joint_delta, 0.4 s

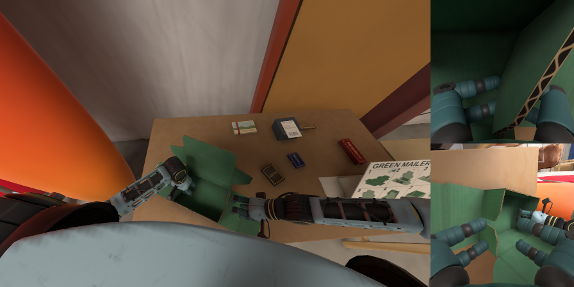R joints 70 60 -129 134 38 -15 2, 217 -44 118, -2 73 -69, 2 69 73, 38, tips 18 -27 112, 19 27 111, -19 27 112, -19 -28 112. L joints -9 33 -33 112 23 -88 -64, 289 193 -6, -5 1 -100, 22 97 0, 0, tips 19 6 108, 19 -9 108, -19 -5 105, -19 10 107. Torso joints 774. Base. Head 10 57. Camera 119 11 701, 54 10 -84, 17 -98 0

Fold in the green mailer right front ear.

R645596324485835546119499t500500500i500501500m500500500r500501499 L502498499491502504496500t500497499i500510491m500504496r500499502 B500500500
